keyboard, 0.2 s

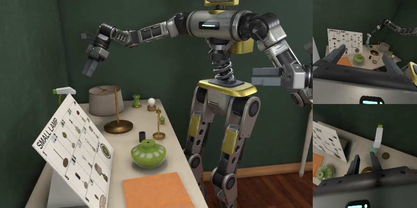R -312 261 1139, -45 82 -35, -66 -4 75, 31. L 294 196 764, -93 7 35, 35 -1 94, 110. Base. Camera 570, -1 34 94, 100 2 0

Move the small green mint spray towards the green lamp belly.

R> a33 f1 e4 l1 z24
